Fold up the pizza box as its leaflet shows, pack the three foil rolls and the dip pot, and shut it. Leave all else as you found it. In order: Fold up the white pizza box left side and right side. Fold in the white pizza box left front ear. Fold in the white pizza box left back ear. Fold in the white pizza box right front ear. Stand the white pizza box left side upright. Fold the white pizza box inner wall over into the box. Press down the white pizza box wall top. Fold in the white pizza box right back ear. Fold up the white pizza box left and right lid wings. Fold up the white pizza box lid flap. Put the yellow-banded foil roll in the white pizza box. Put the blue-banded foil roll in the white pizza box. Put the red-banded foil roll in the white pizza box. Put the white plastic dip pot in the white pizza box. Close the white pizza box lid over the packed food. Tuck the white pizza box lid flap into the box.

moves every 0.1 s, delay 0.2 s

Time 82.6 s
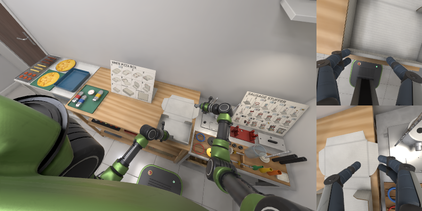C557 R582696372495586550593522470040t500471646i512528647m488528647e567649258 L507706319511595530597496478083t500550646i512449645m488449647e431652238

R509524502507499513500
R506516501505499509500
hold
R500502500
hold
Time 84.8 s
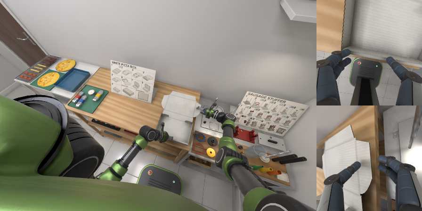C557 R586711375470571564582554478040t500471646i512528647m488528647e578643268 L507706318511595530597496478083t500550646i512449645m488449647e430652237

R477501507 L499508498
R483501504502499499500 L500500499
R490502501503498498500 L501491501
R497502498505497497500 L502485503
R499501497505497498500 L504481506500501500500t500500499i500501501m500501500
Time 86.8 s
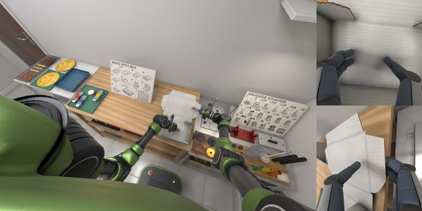C557 R577709375467566567586550493040t500471646i512528646m488528647e575643267 L522718338506596528595503468068t500543645i512458647m488457646e448656260

R490469475507486484500
R489472472508489483500 Lt500502501
R487474469509490482500 Lm500502502
R487477466509492482500 Lt500503501
R488482469508494484500 Lm500503502
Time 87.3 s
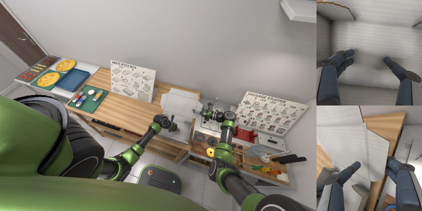C557 R573696365468567567594529516041t500471646i512528647m488529647e570650257 L522719339506596528595503468068t500542645i512458647m488456645e449656261

R495493488503499494500
R503505510498503506500 Lt500503501m500503503
R510514527494506515500m500497500
R512519533492508519500m500497499 Lt500503501
R512522531492510517500m500497499
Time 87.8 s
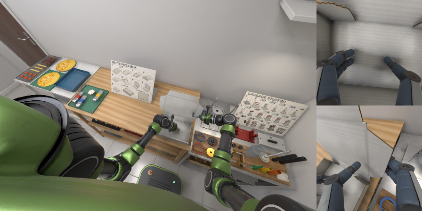C557 R571692360472566570596518521041t500471646i512528647m488530647e564654247 L522718339506596528595503468069t500543646i512458647m488457646e449657262

R511524526493511515500 Lm500503502
R510526521493513512500
R510527519493513510500 L498510498t500501500i500501500m500502501
R509527518494514509500 L498498498m500503501
R509525517494513508500m500501501 L498482498t500498500i500503500m500505501
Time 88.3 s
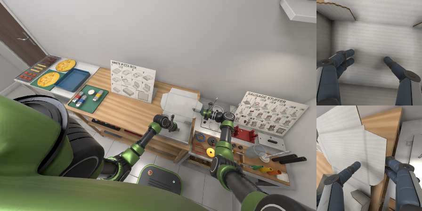C557 R576701371467566567591541504039t500471646i512528647m488527646e572648260 L522718339506596528595503468068t500543646i512458647m488457646e449656262

R506517511496509506500 L498460499t500493500i500505500m500506500
L498442501t500484498i500511499m500511499
L497448504501500499500t500477495i500518497m500516497
L495463512501501497500t500501500i500501500m500500499
L490481530503501494500i500495501m500495501
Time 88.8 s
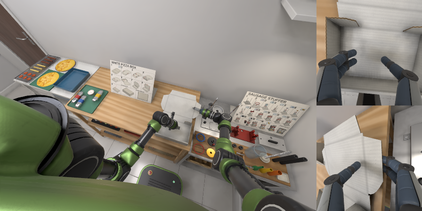C557 R578709375469567567586550490040t500471646i512528647m488528647e574644265 L521706338506596528595503468051t500533645i512465646m488466647e448656259

L485492548504502490500t500510502i500494501m500495501
L481500561505502487500t500504501i500497501m500498501
L479502566506503485500t500499500i500501500
L478504567507503485500t500496500i500503500m500503500
L478504566507503485500t500497500i500503500m500503500
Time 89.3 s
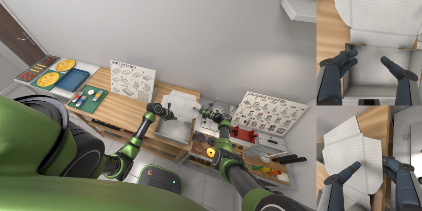C557 R578709375470567567586549489040t500471646i512528647m488528647e574644266 L517699355518593531594493466054t500536645i512465647m488465647e451656265

L478504566507502485500t500496499i500504499m500504499
L478503567506502485500t500498500i500502500m500503500
L478503567506502485500t500496500i500503500m500503500
Ri500500499 L480503564506502486500t500501500i500499500m500500501
L485502545505501490500t500501500i500500501
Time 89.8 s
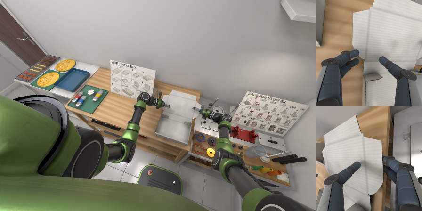C557 R578709375470567567586549489040t500471646i512528647m488528647e574644266 L509701383540584538589476460045t500531645i512469646m488469646e454654282

Li500499500
Lm500500499
Li500501500
hold
hold
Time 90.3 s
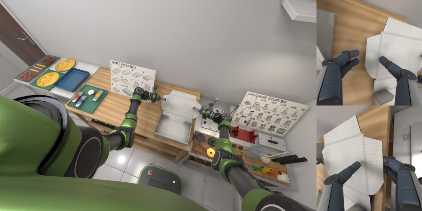C557 R578709375470568567586549489040t500471646i512528646m488528647e574644265 L505702398549577541585468458046t500532645i512469647m488469647e453649297

hold
hold
R500499500
hold
hold
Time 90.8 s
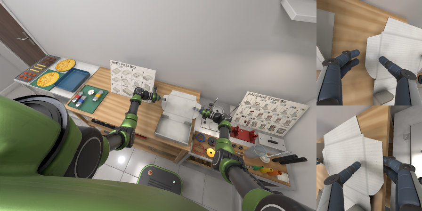C557 R578709375470567567586549489040t500471646i512528646m488528647e574644265 L505702398549577541585468458045t500532645i512470647m488469646e453649297

hold
L504512503498503493500t500498501i500502500m500502501
L507523506497505487500t500497500i500503499m500502500
L509525506496505484500i500502500m500503500
L510519503497503487500t500494499i500505499m500504499
L516511498498502491500t500499500i500500501m500501500
